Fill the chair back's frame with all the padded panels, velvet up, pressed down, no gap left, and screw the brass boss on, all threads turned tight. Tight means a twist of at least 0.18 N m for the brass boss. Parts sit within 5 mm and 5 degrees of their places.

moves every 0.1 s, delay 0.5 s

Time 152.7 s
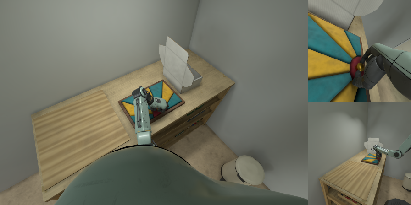C554 R509709383500600499596500528021t522528629i523583630m508554576r486552568e491657285

R501500500500470501500i500499500m500499503
R501501500500471500500m500500502
R500501501501471501500m500500501
R500500501501471501500
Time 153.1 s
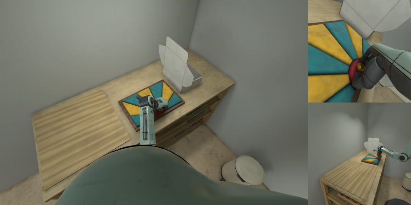C554 R509708383501600499567500575023t522527629i523586630m508553586r486550576e495662272

R500500501500472500500
R500500501500472500500
R500500501500471501500
R500500501500470501500
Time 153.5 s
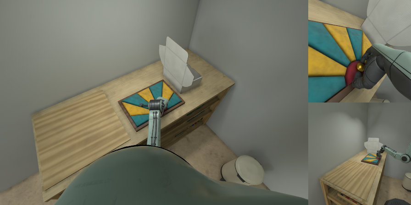C554 R509709383500600500526500596022t522527629i523585630m508553589r486548579e498663268

R500500501500470500500
R500500501500468500500
R500500500499465501500
R500500501499464501500
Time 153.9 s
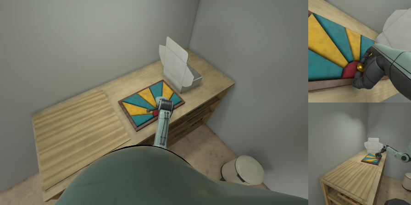C554 R509708384501600500483500598022t522527629i523585630m508552589r486548579e502662271

R500500501499462500500
R499500500499460500500
R499500500499459500500
R499500500499460500500
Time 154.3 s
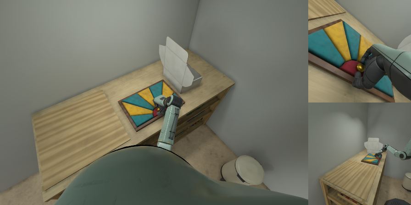C554 R509708384500600500432500574022t522527629i523585630m508552589r486548579e507659281

R499499500499461500500t500502500i500498501
R499499500499463500500t500505500i500495501
R499499500499465500500i500495500
R499499499500471500500i501494500
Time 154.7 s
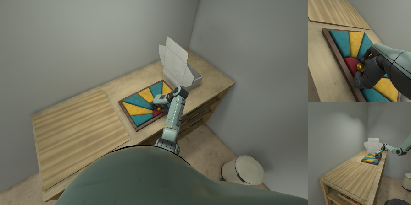C554 R509709384500600501404500529022t522527629i523585630m508552589r486548579e513649298

R499499499500480500500t500497500i501495500
R499500499499489499500t500498499i500499499
Rt500503498i500497498m500500499r500500499
Rt500508497i501493496m500500496r500500496
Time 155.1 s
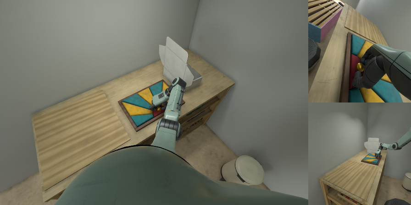C554 R508709384499600500406499467016t523531629i523580631m508552589r486548579e515635316

R501500500500500500500t501511497i502490496
R500499500m500500496r500500496
Rt501510497i502489496m500500496r500500497
R500499500500506500500m500500496r500500497
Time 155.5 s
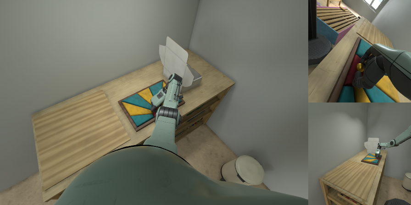C554 R508709384500600500411500454015t523531628i523578630m508552589r486548579e514629322

R500500500500519500500t500510496m500500496r500501497
R501500500501529500500m500500496r500501497
R501500500501533500500
R501500500500536500500m500500497r500501497
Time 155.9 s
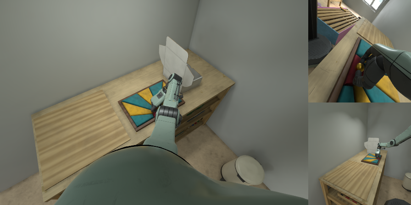C554 R508709384500600500411500454013t523532629i524577630m508553584r486548574e514629322

R501500500500538500500
R501500499500540499500m500501498r500501498
R501500499500541499500
R501500499501540500500
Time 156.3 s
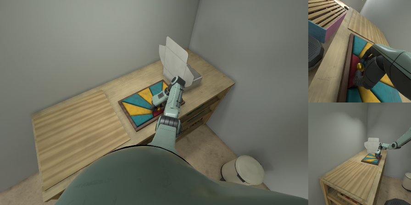C554 R508709384500600500400500490013t522533629i524577631m508553579r486549571e515640310

R500500499501539500500
R500500499500538499500
R500500499500535499500
R500500499500533499500
